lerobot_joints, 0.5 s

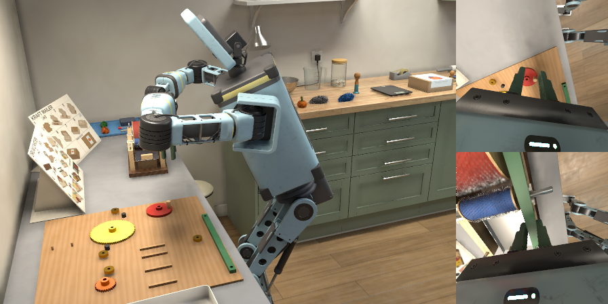R joints 125 47 -104 112 -86 82 139, 464 -216 954, 0 0 -100, -97 -25 0, 19. L joints 121 37 -88 127 -82 91 -17, 365 121 1004, 0 0 -100, -95 30 0, 29. Torso joints 432. Base. Camera 59 1692 1620, 5 -93 -36, -100 -4 -4
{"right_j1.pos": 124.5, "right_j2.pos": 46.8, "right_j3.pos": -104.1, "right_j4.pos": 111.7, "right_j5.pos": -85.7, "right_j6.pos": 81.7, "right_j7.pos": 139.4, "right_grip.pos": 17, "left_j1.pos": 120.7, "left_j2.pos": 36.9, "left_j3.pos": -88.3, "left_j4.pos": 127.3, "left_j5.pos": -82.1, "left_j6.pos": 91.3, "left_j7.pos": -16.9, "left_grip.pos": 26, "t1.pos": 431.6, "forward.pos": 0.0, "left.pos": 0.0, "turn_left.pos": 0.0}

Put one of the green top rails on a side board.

{"right_j1.pos": 124.3, "right_j2.pos": 46.8, "right_j3.pos": -104.1, "right_j4.pos": 111.6, "right_j5.pos": -85.7, "right_j6.pos": 81.6, "right_j7.pos": 139.3, "right_grip.pos": 26, "left_j1.pos": 120.7, "left_j2.pos": 36.9, "left_j3.pos": -88.3, "left_j4.pos": 127.3, "left_j5.pos": -82.1, "left_j6.pos": 91.4, "left_j7.pos": -16.9, "left_grip.pos": 26, "t1.pos": 431.6, "forward.pos": 0.1, "left.pos": -0.1, "turn_left.pos": 0.0}
